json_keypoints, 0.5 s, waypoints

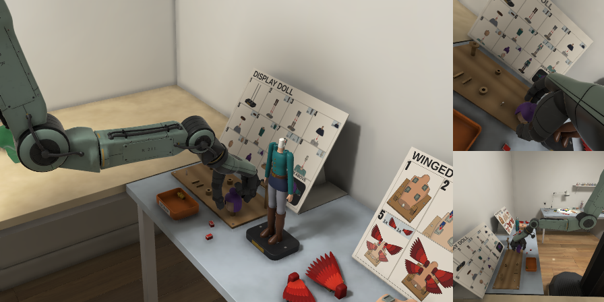R 622 12 799, 0 0 -100, 99 12 0, 57, tips 19 18 149, 31 94 149, 8 94 149, -13 48 79. Camera 33 -1038 1590, 42 77 -47, 89 -46 2
{"arm": {"points": [622.0, 12.1, 918.6, 583.2, 7.1, 798.8, 660.0, 16.2, 798.5], "thumb": [19.4, 17.6, 148.5], "index": [30.9, 94.0, 149.4], "middle": [8.4, 94.3, 149.5], "ring": [-13.3, 48.0, 79.2]}}

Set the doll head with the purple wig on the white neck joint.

{"arm": {"points": [621.6, 12.1, 918.7, 588.7, 7.8, 798.7, 654.4, 15.5, 798.7], "thumb": [19.4, 24.7, 148.5], "index": [30.9, 89.1, 149.4], "middle": [8.3, 89.3, 149.5], "ring": [-13.3, 48.5, 78.4]}}
